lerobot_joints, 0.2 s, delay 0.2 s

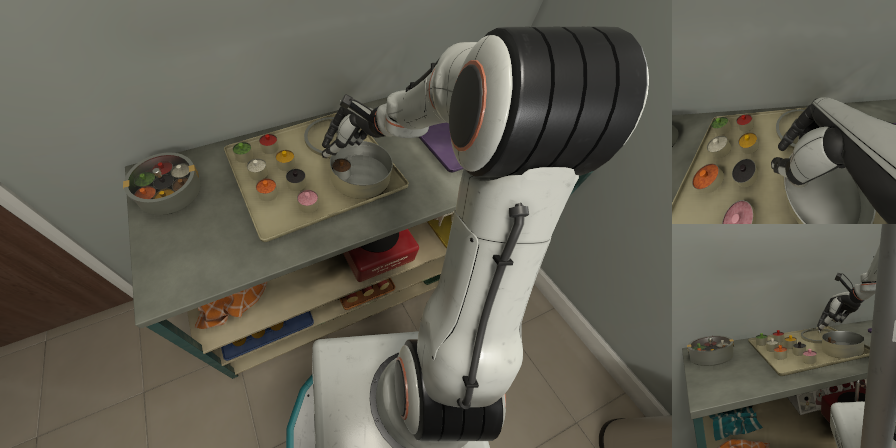R joints 4 18 115 -93 -33 133, 675 122 124, 3 57 -82, 100 -6 -1, 5, tips 22 47 177, 23 85 178, 9 61 98, -14 57 87, -31 55 79. Torso joints 461. Camera 13 151 716, 57 -4 -82, -8 -100 0
{"j1.pos": 4.1, "j2.pos": 17.7, "j3.pos": 114.5, "j4.pos": -93.0, "j5.pos": -32.6, "j6.pos": 133.0, "grip.pos": 4, "thumb_x.pos": 22.0, "thumb_y.pos": 47.2, "thumb_z.pos": 176.7, "index_x.pos": 22.5, "index_y.pos": 85.3, "index_z.pos": 178.0, "middle_x.pos": 8.9, "middle_y.pos": 61.5, "middle_z.pos": 98.3, "ring_x.pos": -14.0, "ring_y.pos": 56.7, "ring_z.pos": 86.8, "little_x.pos": -30.8, "little_y.pos": 55.4, "little_z.pos": 78.7, "t1.pos": 460.9}

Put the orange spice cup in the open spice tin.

{"j1.pos": -3.2, "j2.pos": 20.8, "j3.pos": 109.7, "j4.pos": -96.3, "j5.pos": -37.6, "j6.pos": 135.9, "grip.pos": 4, "thumb_x.pos": 22.0, "thumb_y.pos": 47.3, "thumb_z.pos": 176.6, "index_x.pos": 22.5, "index_y.pos": 85.0, "index_z.pos": 177.9, "middle_x.pos": 9.2, "middle_y.pos": 61.1, "middle_z.pos": 102.8, "ring_x.pos": -14.0, "ring_y.pos": 56.1, "ring_z.pos": 92.6, "little_x.pos": -29.5, "little_y.pos": 55.3, "little_z.pos": 83.3, "t1.pos": 461.0}
